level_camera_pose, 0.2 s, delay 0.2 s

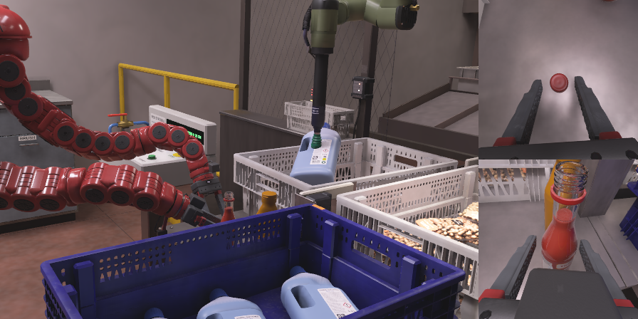R -14 488 1164, 83 50 24, 28 0 -96, 62. L -45 549 1352, 36 82 -44, -77 -1 -64, 46. Camera 570, 1 25 97, 100 -2 0
R497622541583550524528500404062 L489637588536582456423499436046

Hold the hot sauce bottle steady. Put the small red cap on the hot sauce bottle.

R498623541583550524528500404022 L489638587537582456424500435006
